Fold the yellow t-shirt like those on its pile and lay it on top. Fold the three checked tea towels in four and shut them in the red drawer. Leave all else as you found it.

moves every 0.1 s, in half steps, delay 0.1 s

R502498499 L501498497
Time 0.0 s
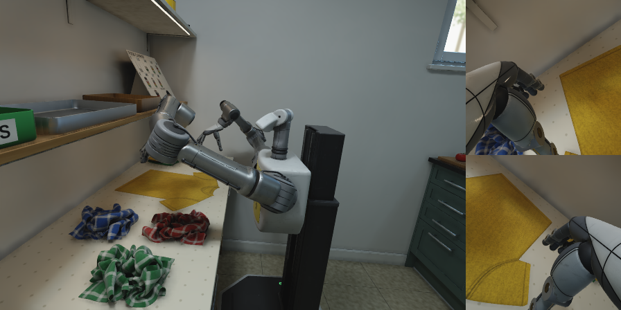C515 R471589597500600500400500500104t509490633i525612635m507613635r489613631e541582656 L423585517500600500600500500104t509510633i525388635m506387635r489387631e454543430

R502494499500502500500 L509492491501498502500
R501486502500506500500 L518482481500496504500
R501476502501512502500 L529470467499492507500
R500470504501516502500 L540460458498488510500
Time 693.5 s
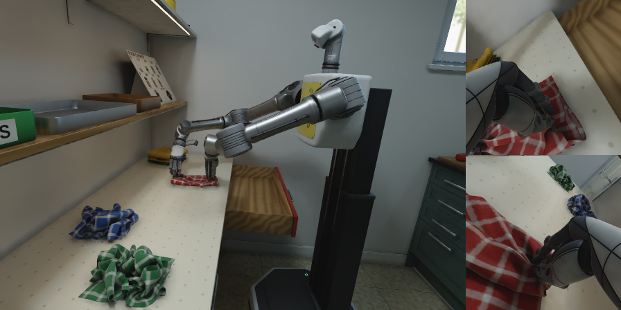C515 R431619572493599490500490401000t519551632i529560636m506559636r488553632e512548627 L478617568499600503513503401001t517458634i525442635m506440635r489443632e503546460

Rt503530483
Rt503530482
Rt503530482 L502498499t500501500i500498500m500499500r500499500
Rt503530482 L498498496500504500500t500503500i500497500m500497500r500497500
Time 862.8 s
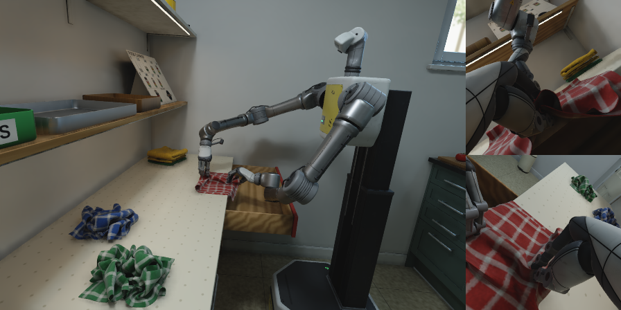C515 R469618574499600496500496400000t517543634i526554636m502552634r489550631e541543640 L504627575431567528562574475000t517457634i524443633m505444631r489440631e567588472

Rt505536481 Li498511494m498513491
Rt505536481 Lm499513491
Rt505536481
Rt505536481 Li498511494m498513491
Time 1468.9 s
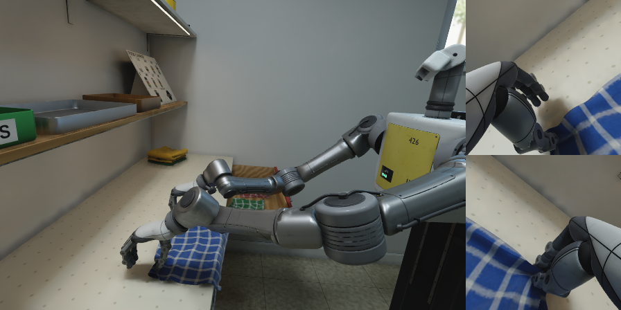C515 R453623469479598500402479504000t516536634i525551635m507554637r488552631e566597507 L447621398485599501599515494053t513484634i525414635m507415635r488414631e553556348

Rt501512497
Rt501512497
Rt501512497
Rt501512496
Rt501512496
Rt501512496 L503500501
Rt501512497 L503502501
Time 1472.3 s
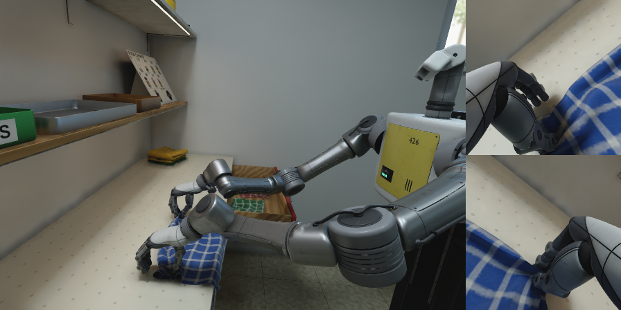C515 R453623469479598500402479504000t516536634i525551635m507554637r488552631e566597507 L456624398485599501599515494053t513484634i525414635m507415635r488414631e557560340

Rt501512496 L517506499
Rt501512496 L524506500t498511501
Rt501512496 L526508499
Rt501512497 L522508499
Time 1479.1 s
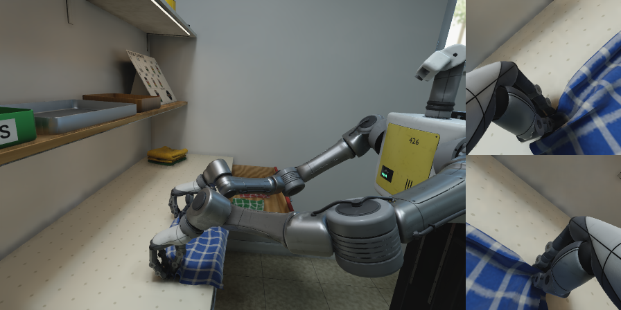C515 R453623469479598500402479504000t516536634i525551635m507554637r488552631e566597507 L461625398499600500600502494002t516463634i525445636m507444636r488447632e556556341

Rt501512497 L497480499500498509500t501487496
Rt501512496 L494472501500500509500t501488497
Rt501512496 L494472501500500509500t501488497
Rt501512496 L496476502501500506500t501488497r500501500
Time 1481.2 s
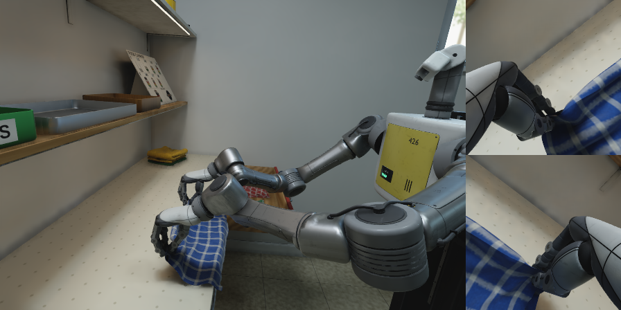C515 R462608469474597500403474504000t516536634i525551635m507554637r488552631e569599512 L461607397476597500597524496000t516462634i525446636m506446636r488448632e560554332

R530464499500500504500t501512497 L517470499500500509500t501487496
R530464499501500506500t501512497 L520468500500500509500t501487496
R531462501501500508500t501512496 L525466502501500508500t501487496
R533462500500500509500t501512496 L529464500501500508500t501487496
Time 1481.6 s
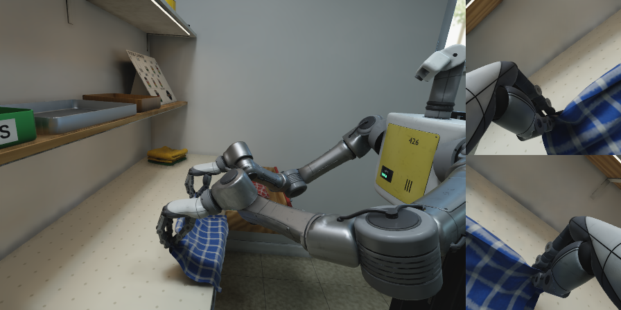C515 R468601469470595501405470504000t516536634i525551635m507553637r488552631e571601514 L464601397470595501595530496000t516462634i525446636m506446636r488448632e562553328

R533464500499500507500t501512496e506502513 L531464501500500509500t501487496e510488482
R533464500501500506500t501512497 L536464501500500509500t501487496
R535466499501500508500t501512497 L538464502501500508500t501487496
R535468499501500508500t501512496 L539466500501500506500t501487496
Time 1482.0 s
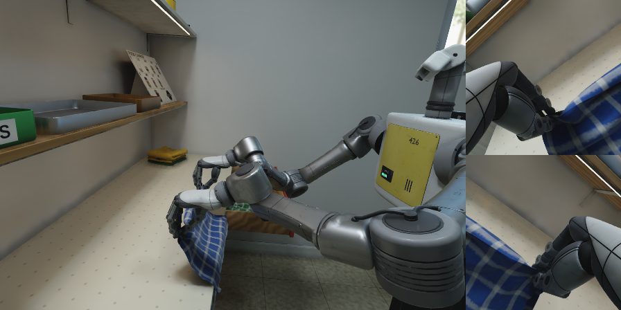C515 R474593469464593501407464504000t516536634i525551635m507553636r488552631e573602516 L470593398463593501593537497000t516462634i525446636m506446636r488448632e565551323

R536466501501500508500t501512496 L541468499499500507500t501487496
R538470500501500506500t501512496 L542468501499500507500t501487496
R538472500499500507500t501512497 L542470501501500506500t501487496
R538474500499500507500t501512497 L540472501501500508500t501487496e512492483
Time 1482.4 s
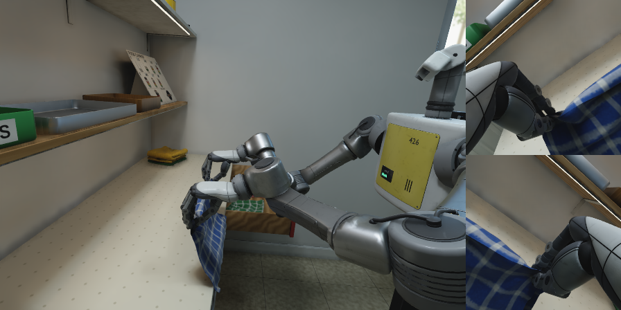C515 R481586469458591502409458503000t516536634i525551635m507553636r488552631e575604518 L478586397458591501591542497000t516462634i525446636m506446636r488448632e568550319

R540476501501500508500t501512496 L540476501500500509500t501487496
R540478501501500506500t501512496 L540478501499500507500t501487496
R540478501501500506500t501512496 L542480501500500504500t501487496
R541478499501500506500t501512497 L542480501500500504500t501487496
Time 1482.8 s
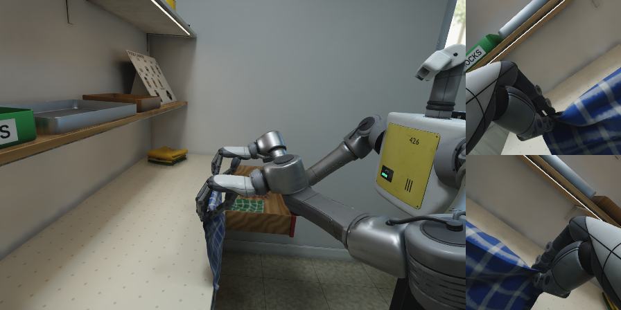C515 R490581469453588502412453503000t516536634i525551635m507553636r488552631e578606519 L487581397452588502588548497000t516462634i525446636m506446636r488448632e571549315

R544482500501500506500t501512497e510506507 L544482500501500506500t501487496
R547484501501500506500t501512497e510506508 L547482501499500507500t501487496
R547482501501500506500t501512496 L545482502499500507500t501487496
R544484500500500504500t501512496 L543486502501500506500t501487496
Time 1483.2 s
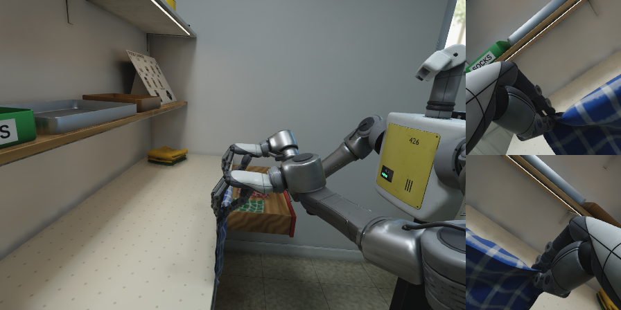C515 R498577469448586502414448503000t516536634i525551635m507553636r488552631e581608520 L496577397448586502586552497000t516462634i525446636m506446636r488448632e574550312

R539488500500500504500t501512496 L540490501500500504500t501487496e507498492
R531492501500500504500t501512496 L533490500500500504500t501487496
R523492503t501512497 L525492502t501487496
R516496501t501512497 L516496501t501487496
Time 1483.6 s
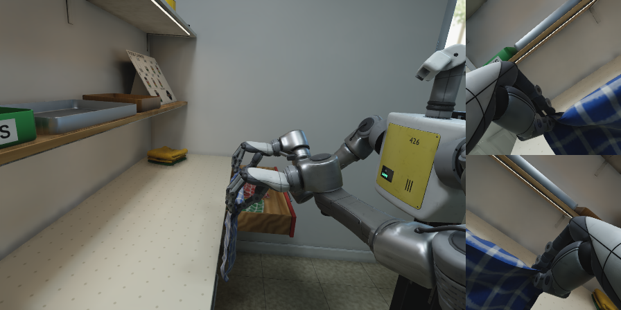C515 R507574469445583502417445503000t516536634i525551635m507553636r488552631e584610520 L504574397445583502583556497000t516462634i525446636m506446636r488448632e576550310

Rt501512497 Lt501487496
Rt501512496 Lt501487496
Rt501512496 Lt501487496
Rt501512496 Lt501487496
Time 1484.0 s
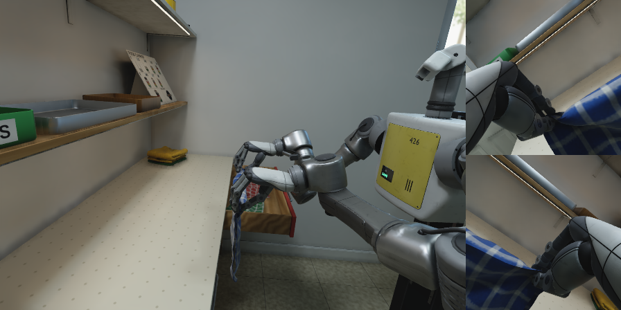C515 R508574469445583502417445503000t516536634i525551635m507553637r488552631e584610520 L506574397444583502583556497000t516462634i525446636m506446636r488448632e577550309

Rt501512496 Lt501487496
Rt501512497 Lt501487496
Rt501512497 Lt501487496
Rt501512497 Lt501487496
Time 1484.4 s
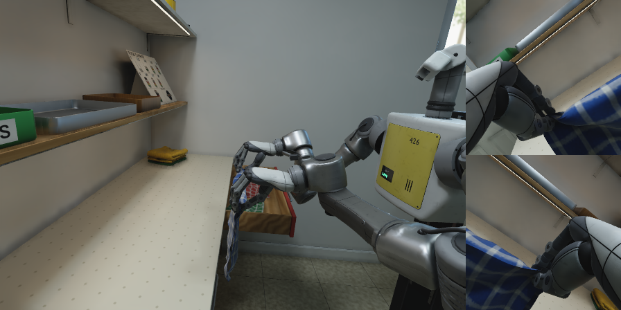C515 R508574469445583502417445503000t516536634i525551635m507553636r488552631e584610520 L506574397445583502583555497000t516462634i525446636m506446636r488448632e577550309

Rt501512496 Lt501487496
Rt501512496 Lt501487496
Rt501512496 Lt501487496
R503498501501500502500t501512496 Lt501487496
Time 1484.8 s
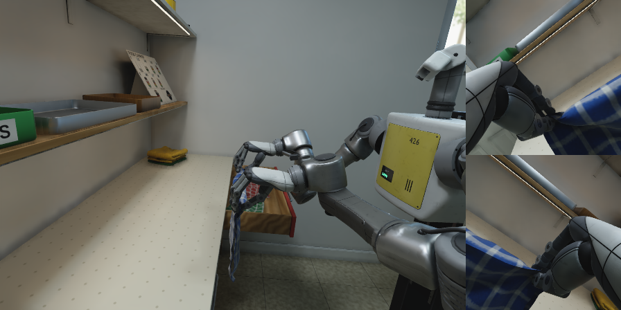C515 R508574469445583502417445503000t516536634i525551635m507553636r488552631e584610520 L506574397445583502583555497000t516462634i525446636m506446636r488448632e577550309

Rt501512497 Lt501487496
Rt501512497 Lt501487496
Rt501512497 Lt501487496
Rt501512496 Lt501487496
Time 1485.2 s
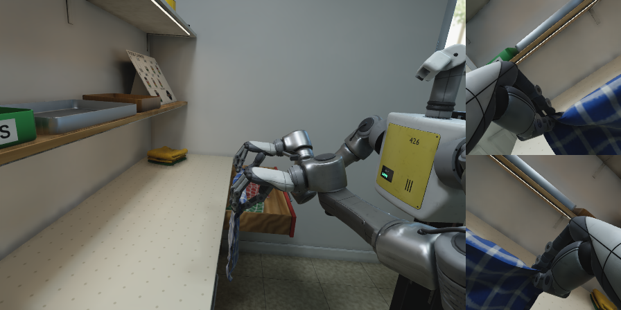C515 R508574469444583502417444503000t516536634i525551635m507553636r488552631e584610520 L506574397445583502583555497000t516462634i525446636m506446636r488448632e577550309

Rt501512496 Lt501487496
Rt501512496 Lt501487496
Rt501512496 Lt501487496
Rt501512497 Lt501487496
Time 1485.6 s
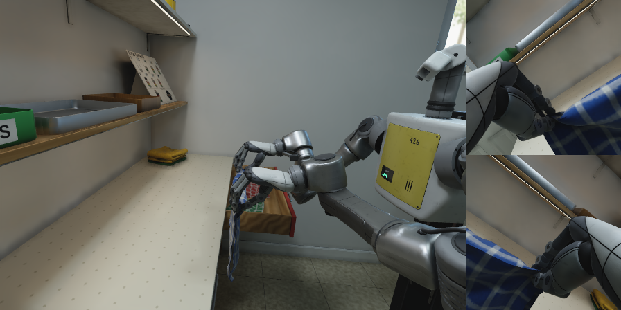C515 R508574469444583502417444503000t516536634i525551635m507553636r488552631e584610520 L506574397445583502583555497000t516462634i525446636m506446636r488448632e577550309

Rt501512497 Lt501487496
Rt501512497 Lt501487496
R503500501t501512496 Lt501487496
R503508501t501512496 L503508501t501487496
R500518500t501512496 L501520502t501487496
R498530501499500498500t501512496 L498530501t501487496
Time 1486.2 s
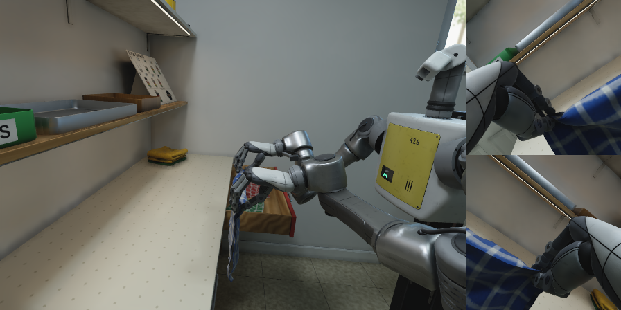C515 R508575469444583502417444503000t516536634i525551635m507553636r488552631e585611520 L506575397445583502583555497000t516462634i525446636m506446636r488448632e577551309

R496536500t501512497 L496536500499500498500t501487496
R492538501499500498500t501512497e520510511 L491538500t501487496e500516504
R487536501t501512497e515504513 L487536501499500498500t501487496
R486530502501500497500t501512496e510504507 L486530502t501487496
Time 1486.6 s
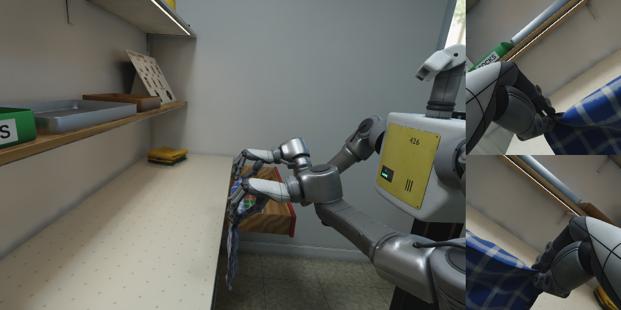C515 R507582469446584502416445503000t516536634i525551635m507553636r488552631e589614522 L504582397445584502584555497000t516462634i525446636m506446636r488448632e578555310

R486522502t501512496e504502500 L485520500500500496500t501487496
R478512501498500496500t501512496e492496497 L478512501500500496500t501487496
R471508500498500496500t501512496e483490497 L470506503500500496500t501487496
R463506501500500496500t501512497 L463504501500500496500t501487496
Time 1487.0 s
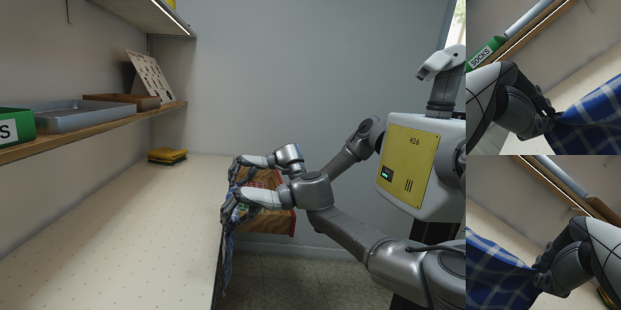C515 R503588469448585502415447503000t516536634i525551635m507553636r488552631e590614522 L500588397448585502585552497000t516462634i525446636m506446636r488448632e577556311

R457504502500500496500t501512497 L458504499500500496500t501487496
R456502500500500496500t501512496 L456502500500500496500t501487496
R457504502500500496500t501512496 L457502502500500496500t501487496
R460504503498500495500t501512496 L459506501500500496500t501487496e481490517
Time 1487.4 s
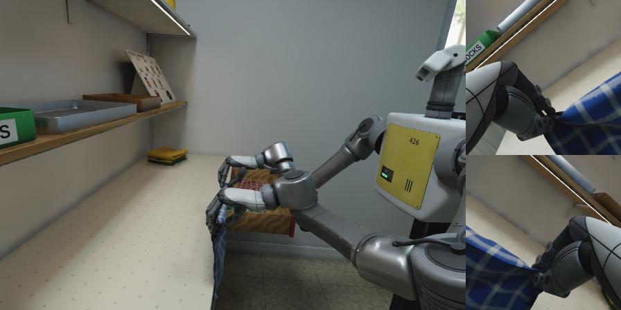C515 R493589469451587503413451503000t516536634i525551635m507553636r488552631e585611521 L491589397451587502587549497000t516462634i525446636m506446636r488448632e574555314

R463508501498500495500t501512497 L463510501499502494500t501487496e483492516
R465512501499500494500t501512497 L465512501499502494500t501487496e484498518
R465516501499500494500t501512496 L465514501499500494500t501487496e486502517
R466518502499500494500t501512496 L465518501499500494500t501487496e483500521
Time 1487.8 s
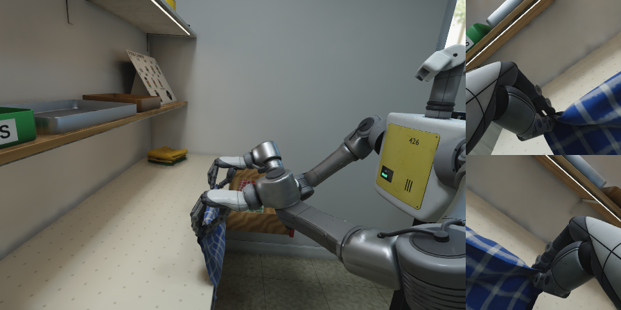C515 R485592469456590502410456503000t516536634i525551635m507553636r488552631e581608519 L482592397456590502590544496000t516462634i525446636m506446636r488448632e570554317

R466522502499500494500t501512496 L466520502499500494500t501487496
R468524502499500494500t501512496 L468522502499500494500t501487496
R470522503499500494500t501512496 L471522500499500494500t501487496
R472522502499500494500t501512497 L473524499499500494500t501487496
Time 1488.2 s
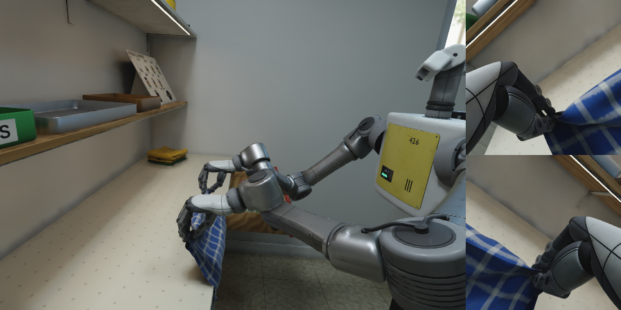C515 R477597469461592502408461504000t516536634i525551635m507553636r488552631e577606518 L474597397461592501592539496000t516462634i525446636m506446636r488448632e567554321

R472526502499500494500t501512497 L473526499501498493500t501487496
R474528501499500494500t501512496 L472526502501500493500t501487496
R474528501499500494500t501512496 L474528501499500494500t501487496
R476530500499500494500t501512496 L476530500499500494500t501487496
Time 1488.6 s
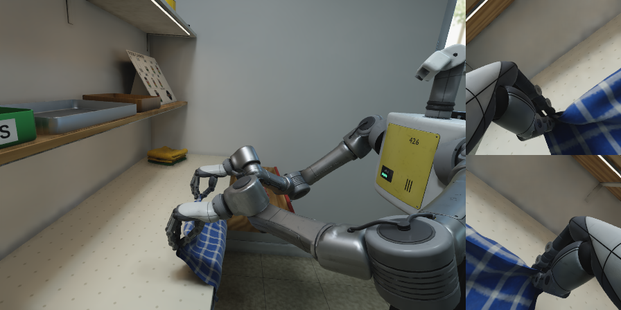C515 R471603470466594501406466504000t516536634i525551635m507553636r488552631e575604516 L468603397466594501594534496000t516462634i525446636m506446636r488448632e564556326

R478532501501500493500t501512496e487488495 L478530501499500494500t501487496
R481532502501500493500t501512497 L480530500499500494500t501487496
R483532501499500494500t501512497 L483532501499500494500t501487496e486506526
R485534500499500494500t501512497 L485534500499500494500t501487496e487506525
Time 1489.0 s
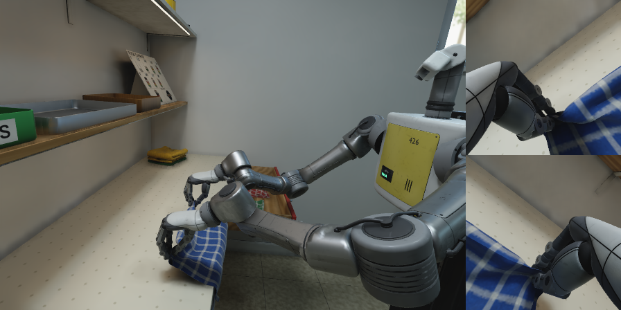C515 R465611470471596502404471504000t516536634i525551635m507553636r488552631e572602514 L463611397472596501596528496000t516462634i525446636m506446636r488448632e562558331

R486534502499500494500t501512496 L487534501499500494500t501487496
R490530502499500494500t501512496 L489532501499500494500t501487496
R492526501498500496500t501512496 L494528501500500496500t501487496
R496520500498500496500t501512496 L496520500501498497500t501487496
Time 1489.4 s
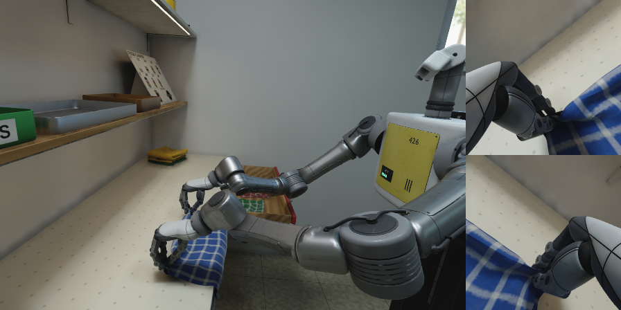C515 R462619470477597502403477504000t516536634i525551635m507553636r488552631e571601512 L459619397477597500597523496000t516462634i525446636m506446636r488448632e560559335

R498514501t501512497 L497514499501498497500t501487496
R500506500t501512497 Lt501487496
R502502499500500500500t501512497 L503500501t501487496
Rt501512496 Lt501487496
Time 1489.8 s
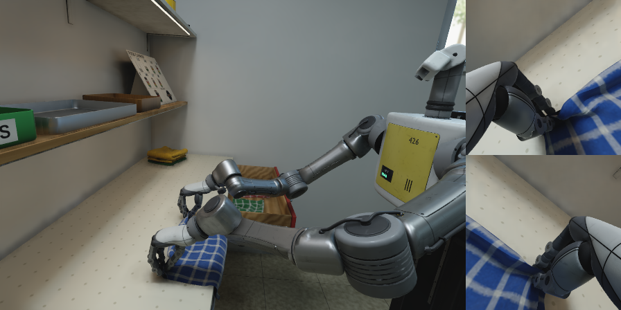C515 R461622470478598501402478504000t516536634i525551635m507553636r488552631e571601512 L458622397479598501598521497000t516462634i525446636m506446636r488448632e559561337

R503498501t501512496 Lt501487496
Rt501512496 Lt501487496
Rt501512497 Lt501488496
Rt501512497 Lt500494498i499500500m500498499r500493501
Rt501512497 Lt499504499i500488501m501487500r500486500
Rt501512496 Lt498511500i500486500m500485500r500482500
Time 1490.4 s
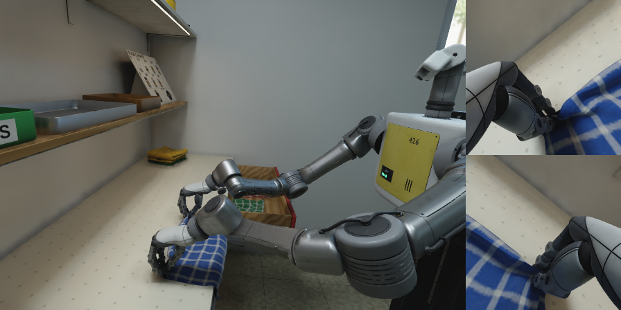C515 R461622470479598501402479504000t516536634i525551635m507553636r488552631e571601512 L458622397479598501598521497001t516462634i525445636m506445636r488447632e559561337

Rt501512496 Lt498513500i500482500m500487499r500483499
Rt501512496 Li500488499m500490499r500490500
Rt501512497 Lt500503500r500495500
Rt501512497
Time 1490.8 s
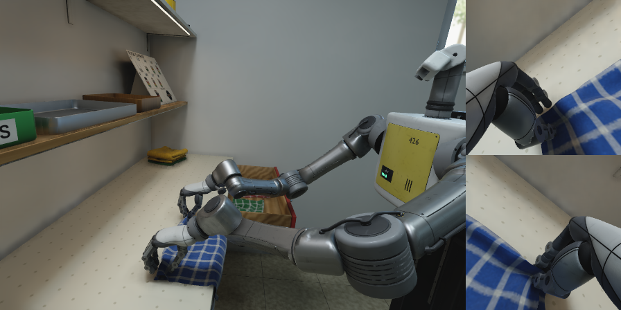C515 R461622470479598501402479504000t516536634i525551635m507553636r488552631e571601512 L458622397479598501598521497029t515473634i525427636m506429635r488426631e559561337

Rt501512497
Rt501512496
Rt501512496
Rt501512496
Rt501512497
Rt501512497
Rt501512497
Rt501512496
Rt501512496
Rt501512496 L503494501t500502500i500498500m500497500r500497500
Rt501512497 L503478501t499506500i500494500m500494500r500493500
Rt501512497 L504460500t499509500i500491500m500491500r500491500
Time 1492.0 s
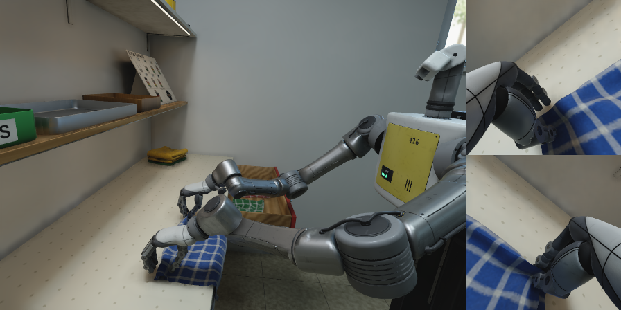C515 R461622470479598501402479504000t516536634i525551635m507553636r488552631e571601511 L459622397479598501598521497033t515474634i525424635m507424635r488424632e559561337

Rt501512497 L512450501498502501500t498510500i500490500m500490500r500490500e494470492
Rt501512496 L521448502500502504500t498511500i500490500m500489500r500489500e501472482
Rt501512496 L535456510501502513500t498510500i500491500m500491500r500490500
Rt501512496 L552468518502502519500i500494500
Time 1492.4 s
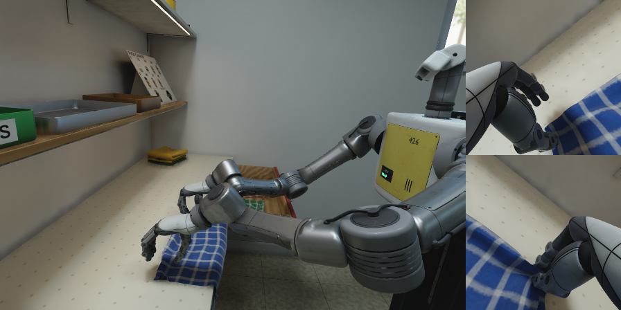C515 R461622470479598501402479504000t516536634i525551635m507553636r488552631e571601512 L460613398477597501597523496057t513485634i525413635m507412635r488412632e560555333

Rt501512497 L569476530501504522500
Rt501512497 L581482538501504522500e525532478
Rt501512497 L587486546502504523500e522536486
Rt501512496 L589490550502504523500e520542495
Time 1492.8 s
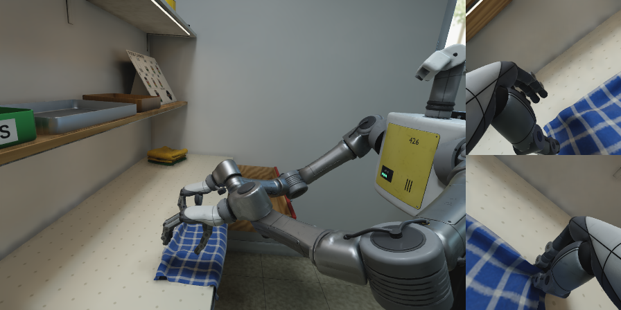C515 R461622470479598501402479504000t516536634i525551635m507553636r488552631e571601512 L474607403462593502592538494069t512492634i525407635m507407635r488406632e565560327

Rt501512496 L581496549502504523500e518548505
Rt501512496 L573500550502504523500e515552513
Rt501512497 L568508548502504528500e515560519
Rt501512497 L566514549503504531500e518564525
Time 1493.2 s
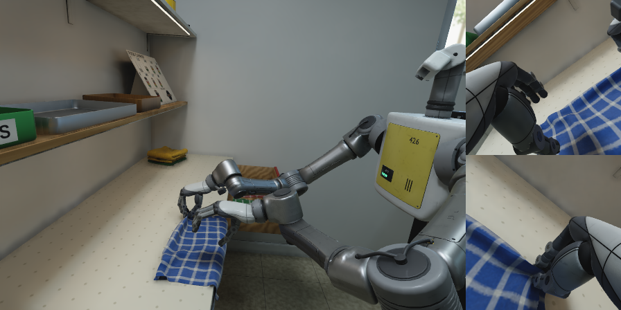C515 R461622470479598501402479504000t516536634i525551635m507553636r488552631e571601511 L490605414446584505584554492069t512492634i525407635m507407635r488406632e570570326

Rt501512497 L564518550503504531500
Rt501512496 L563522552503504531500
Rt501512496 L560528554503502531500e517564543
Rt501512496 L555530554504502533500e515558548
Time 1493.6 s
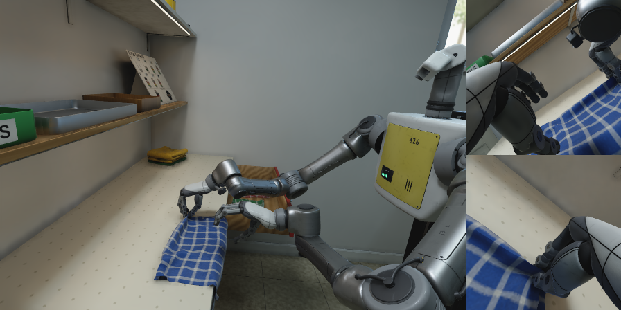C515 R461622470479598501402479504000t516536634i525551635m507553636r488552631e571601511 L503607424428569508569572492069t512492634i525407635m507407635r488406632e574584332

Rt501512497 L550532556504504533500e513554553
Rt501512497 L543534560503504531500e511550559
Rt501512497 L534534559505504531500e507544565
Rt501512496 L523534560505504531500e505538568
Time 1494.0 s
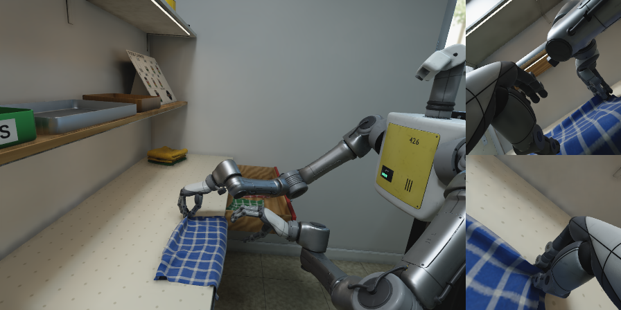C515 R461622470479598501402479504000t516536634i525551635m507553636r488552631e571601511 L513613436414549511549587493069t512492634i525407635m507407635r488406632e577596343

Rt501512496 L515538561503502531500e504536577
Rt501512496 L511540563504500529500e506534585
Rt501512497 L510544566503500527500e509532593
Rt501512497 L508546567503502527500e512528600
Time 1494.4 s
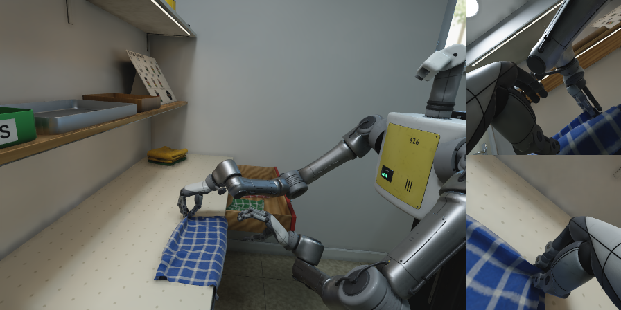C515 R461622470479598501402479504000t516536634i525551635m507553636r488552631e571601511 L516620450405527514527596496069t512492634i525407635m507407635r488406632e578604360

Rt501512497 L506544561504502524500
Rt501512496 L504538551502500519500
Rt501512496 L504530538502500514500
Rt501512496 L503520525501500508500
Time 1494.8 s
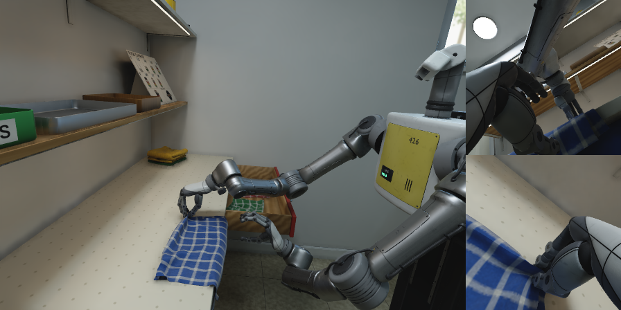C515 R461622470479598501402479504000t516536634i525551635m507553637r488552631e571601511 L517629463401508515508600498069t512492634i525407635m507407635r488406632e582609381

Rt501512497 L501508513
Rt501512497 L501500502500500500500
Rt501512497
Rt501512496
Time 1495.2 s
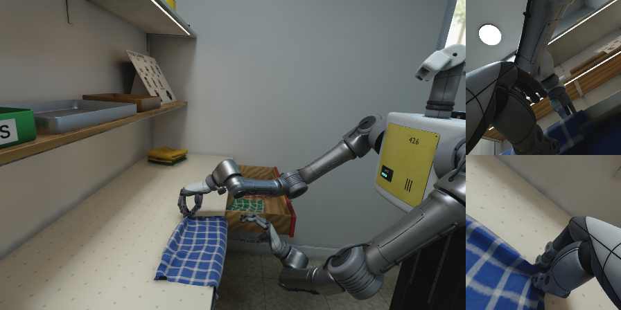C515 R461622470479598501402479504000t516536634i525551635m507553636r488552631e571601511 L517632467401503515503600499069t512492634i525407635m507407635r488406632e584611388

Rt501512496
Rt501512496
Rt501512497 L501498497
Rt501512497
Rt501512497
Rt501512496
Rt501512496
Rt501512496
Rt501512497 L500500500t500503500i500496500m500496500r501497500
Rt501512497 L496500502t499507499i500493500m500493500r501493500
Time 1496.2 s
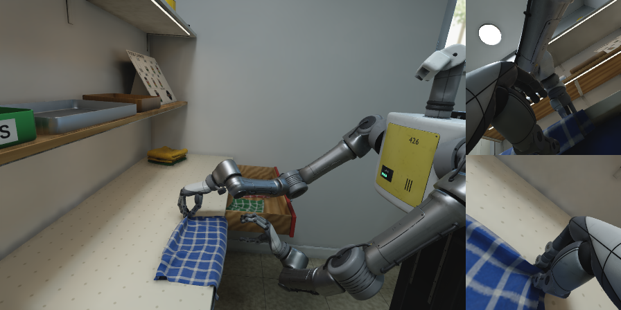C515 R461622470479598501402479504000t516536634i525551635m507553636r488552631e571601511 L517632467401504515504600499069t512492634i525407635m507407635r488406632e584610388

Rt501512497 L494498505i500493500m500493500r500493500
Rt501512496 L492498506t499504500
Rt501512496 L492500506
Rt501512496 L494500505
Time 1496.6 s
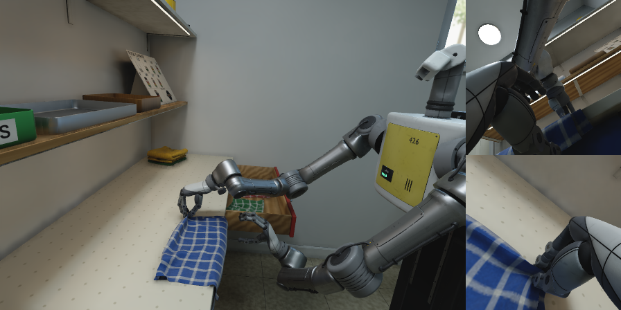C515 R461622470479598501402479504000t516536634i525551635m507553637r488552631e571601511 L515632468401504515503600499083t511499633i525399635m507400635r489398632e584610389

Rt501512497 L494500505
Rt501512497 L491498504
Rt501512497 L491498504
Rt501512496 L493500503
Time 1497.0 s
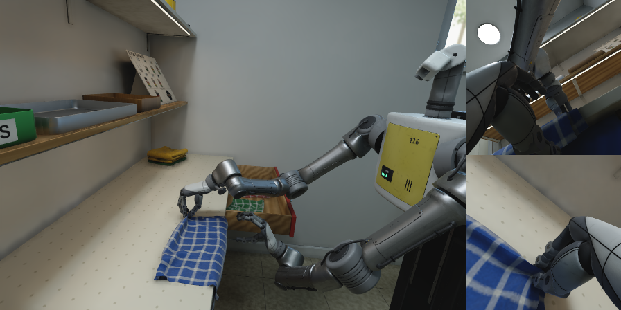C515 R461622470479598501402479504000t516536634i525551635m507553636r488552631e571601511 L513633469401504515503600499084t510499634i525399635m507399635r488398632e584610392

Rt501512496 L492500501
Rt501512496 L492498501
Rt501512497 L492498501
Rt501512497 L492498501500498500500
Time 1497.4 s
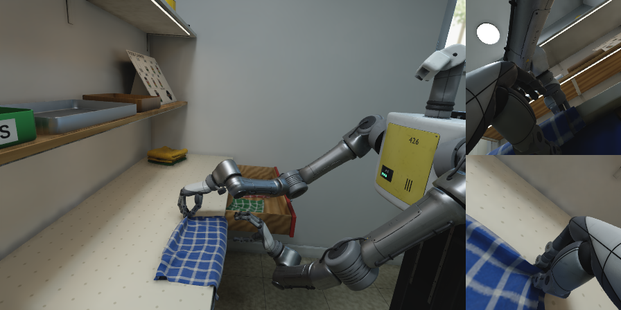C515 R461622470479598501402479504000t516536634i525551635m507553636r488552631e571601511 L511633470401504515503600499084t510499634i525399635m507399635r488398632e584609394

Rt501512497 L491498500
Rt501512496 L491498500
Rt501512496 L490498498
Rt501512496 L491498500
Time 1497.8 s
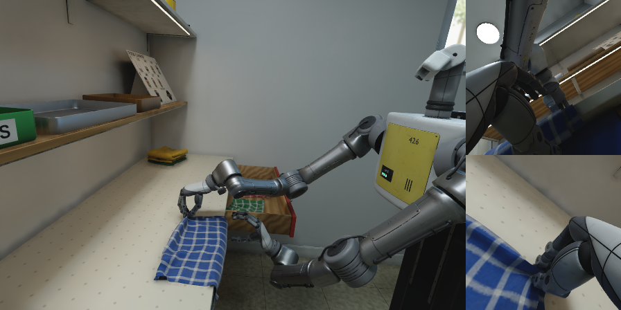C515 R461622470479598501402479504000t516536634i525551635m507553637r488552631e571601511 L508633470401504514503600499084t510499634i525399635m507399635r488398632e584609396

Rt501512497 L491498500
Rt501512497 L490498498
Rt501512497 L490498498
Rt501512496 L490498498
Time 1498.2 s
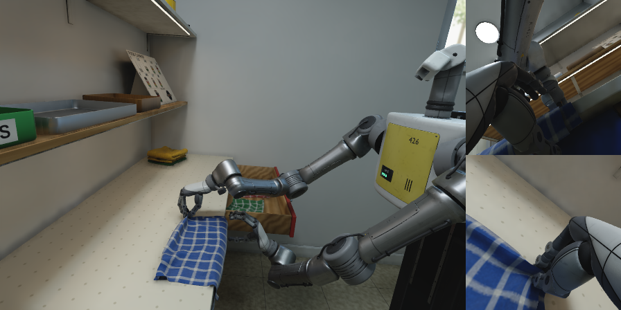C515 R461622470479598501402479504000t516536634i525551635m507553636r488552631e571601511 L506633470401504514503600499084t510499634i525399635m507399635r488398632e584608398

Rt501512496 L490498498
Rt501512496 L490498498
Rt501512497 L490498498
Rt501512497 L491498500
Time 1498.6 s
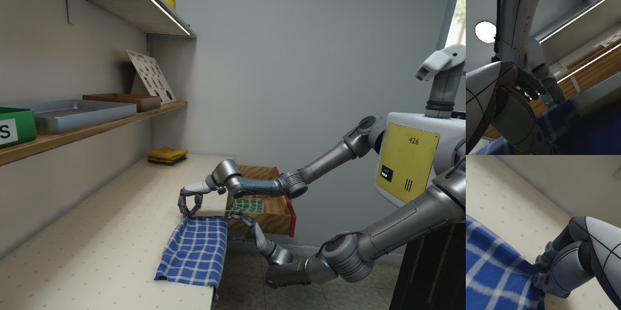C515 R461622470479598501402479504000t516536634i525551635m507553636r488552631e571601511 L503633470401503514503600499084t510499634i525399635m507399635r488398632e584608399

Rt501512497 L491498500
Rt501512496 L490496498
Rt501512496 L490496498
Rt501512496 L490498498
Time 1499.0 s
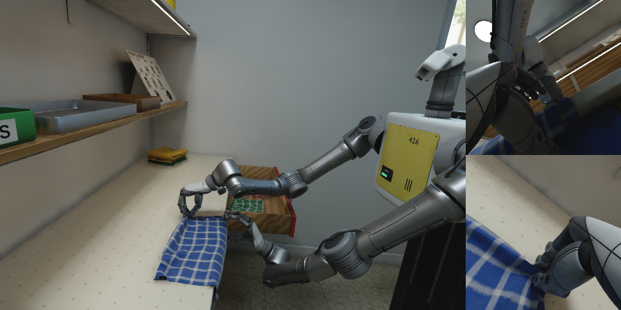C515 R461622470479598501402479504000t516536634i525551635m507553637r488552631e571601511 L501633470401504514503600499084t510499634i525399635m507399635r488398632e584607401

Rt501512497 L490498498
Rt501512497 L492496497
Rt501512497 L493496499
Rt501512496 L491496500
